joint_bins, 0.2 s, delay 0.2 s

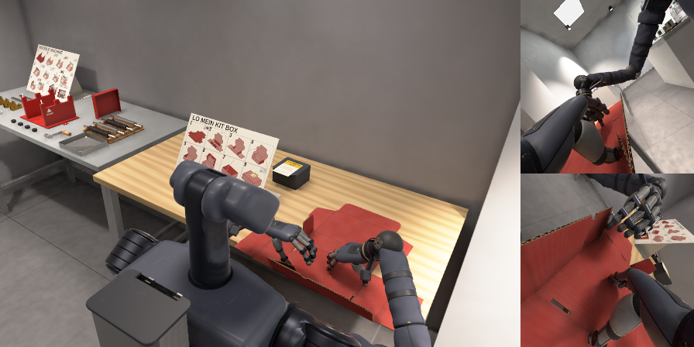R joints 45 27 -35 95 68 -82 -52, 562 -101 815, 25 -1 -97, 4 100 0, 96, tips 16 -9 122, 22 108 123, 4 106 125, -12 107 122, -28 104 102. L joints 32 23 -23 102 96 -77 -51, 466 22 877, -2 -58 -82, 3 82 -58, 64, tips 14 -8 124, 21 -87 125, 4 -87 125, -12 -88 122, -27 -90 109. Torso joints 580. Base. Camera -378 -363 1696, 74 46 -50, 54 -84 2

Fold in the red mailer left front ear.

128 128 128 128 128 128 128 255 128 128 128 127 127 128 128 128 128 128 128 128 128 128 128 128 128 128 128 128 128 128 173 128 128 128 128 128 128 128 128 128 128 128 128 128 128 128 128 128 128 128
